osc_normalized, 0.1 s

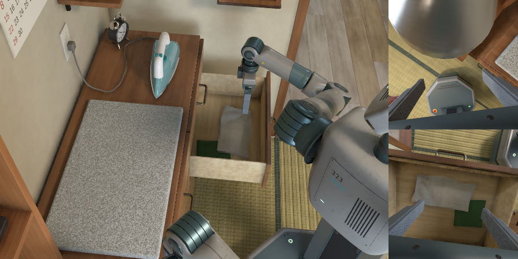R -168 -647 733, 0 1 -100, 71 71 1, 128. L 558 -110 1007, 0 0 -100, 0 -100 0, 128. Camera 803 185 2029, -41 -49 -77, -78 63 2

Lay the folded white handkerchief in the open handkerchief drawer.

done
